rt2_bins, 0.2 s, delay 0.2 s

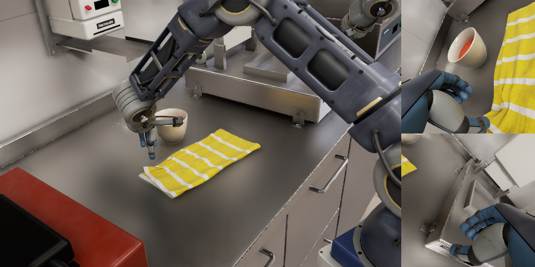R 659 -160 193, 0 0 -100, 100 8 0, 24, tips 13 21 105, 18 58 105, 3 58 105, -10 58 102. L 775 311 62, 0 0 -100, -91 41 0, 42, tips 12 -12 104, 18 -67 105, 4 -67 105, -10 -68 103. Camera -10 592 594, 75 -41 -52, -51 -86 -7

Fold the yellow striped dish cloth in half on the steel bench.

0 128 129 128 128 128 128 179 128 128 128 128 128 128 128 128 128 128 128 128 128 128 128 128 128 129 120 128 128 128 128 128 128 128 128 128 128 128 128
